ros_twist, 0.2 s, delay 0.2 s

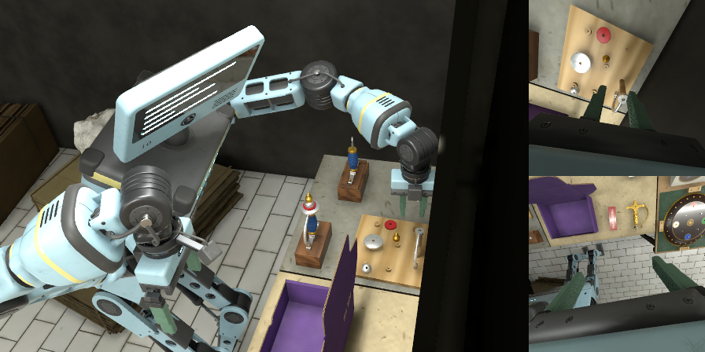R 289 -422 488, 0 0 -100, 0 -100 0, 110. L 634 132 153, -1 -1 -100, 100 6 -2, 35. Base. Camera 634 -895 1187, -26 71 -65, 96 23 -13

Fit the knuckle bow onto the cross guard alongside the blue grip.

right_twist: {linear: {x: 0.000, y: 0.000, z: 0.000}, angular: {x: 0.00, y: 0.00, z: 0.00}}
right_gripper: {position: 0.110}
left_twist: {linear: {x: 0.015, y: -0.017, z: -0.025}, angular: {x: 0.01, y: 0.01, z: 0.14}}
left_gripper: {position: 0.035}
cmd_vel: {linear: {x: 0.000, y: 0.000}, angular: {z: 0.00}}
